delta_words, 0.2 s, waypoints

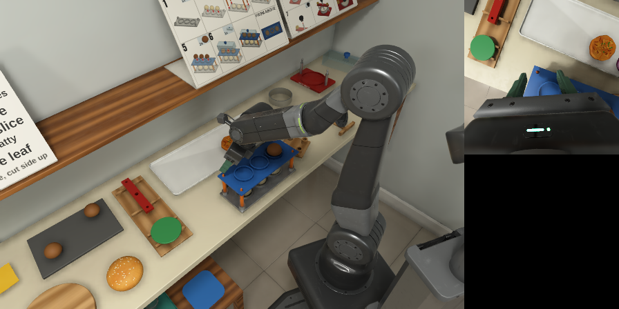R -52 772 754, -42 89 18, 38 -1 92, 62. Base. Camera 935, -4 70 71, 100 5 0

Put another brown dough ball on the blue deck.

R left 50 down 4 near 24 ccw 1 tipleft 1 B500500500
